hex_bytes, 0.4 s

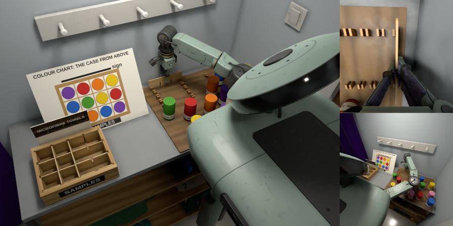R -1 872 1050, -2 100 3, -45 -4 89, 3. Base. Camera 1709, 2 73 69, 100 -2 0

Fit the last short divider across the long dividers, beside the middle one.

8237436437D57F1878FFF800800800
